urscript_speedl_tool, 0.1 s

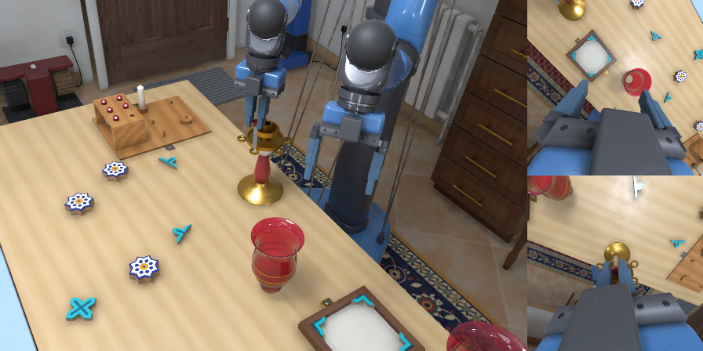R 26 592 885, -4 99 -10, -93 0 37, 16. L 167 528 630, -10 94 -33, -96 0 28, 94. Base. Camera 843, 5 64 76, 100 -7 0

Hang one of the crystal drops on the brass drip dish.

speedl(in_tool([-0.008, 0.003, 0.093, 0.00, 0.00, 0.00]), a=5) # right
rq_move(219) # right
speedl(in_tool([0.000, 0.000, 0.000, 0.00, 0.00, 0.00]), a=5) # left
rq_move(0) # left
set_base([0.000, 0.000, 0.00])
